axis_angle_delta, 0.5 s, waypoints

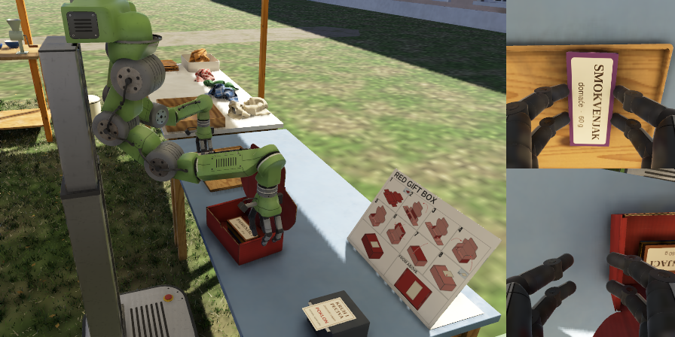R 395 -380 126, 0 0 -100, -17 99 0, 36, tips 18 -26 146, 18 26 147, -18 26 147, -18 -26 146. L 401 435 42, 0 1 -100, -3 100 1, 47, tips 18 32 146, 18 -31 146, -18 -31 146, -18 31 146. Base. Camera 2 -1298 848, 32 84 -45, 94 -34 3

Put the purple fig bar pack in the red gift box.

right position: -0.1 0.0 0.0; rotation: 0.45 -0.89 0.04 0.1; gripper: 3.7; thumb: 0.0 0.0 0.0; index: 0.0 0.0 0.0; middle: 0.0 0.0 -0.1; ring: 0.0 0.0 0.0
left position: -1.0 -7.1 8.3; rotation: -0.01 0.00 -1.00 9.7; gripper: 3.2; thumb: 0.0 -1.3 -0.3; index: 0.0 2.0 -0.5; middle: 0.0 1.9 -0.5; ring: 0.0 -2.0 -0.5
base: 0.0 0.0 0.0
